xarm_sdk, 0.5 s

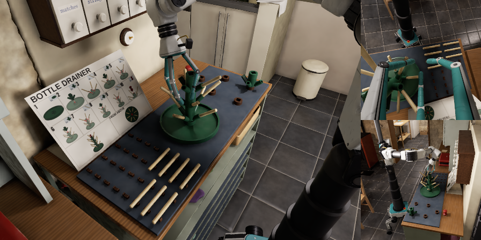R 473 -165 233, -31 31 -90, 86 49 -12, 39, tips 0 -26 200, 22 13 200, -22 13 200. Camera 333 480 723, 17 -73 -66, -97 -23 0
arm.set_servo_cartesian([472.8, -165.5, 233.2, -172.1, -24.9, 116.3])
arm.set_gripper_position(187)
arm.move_thumb(0.0, -25.9, 200.1)
arm.move_index(22.3, 12.7, 199.6)
arm.move_middle(-21.9, 12.8, 199.7)

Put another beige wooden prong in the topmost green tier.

arm.set_servo_cartesian([522.6, -88.2, 120.8, -177.5, -8.2, 84.1])
arm.set_gripper_position(188)
arm.move_index(22.3, 12.9, 199.6)
arm.move_middle(-21.8, 12.8, 199.8)
